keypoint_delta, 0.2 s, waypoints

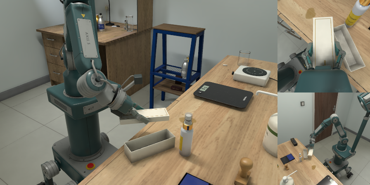R 17 415 650, 77 63 13, 16 0 -99, 51. Camera 1355, 0 45 89, 100 1 0

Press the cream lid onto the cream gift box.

R475504462468500538502500557
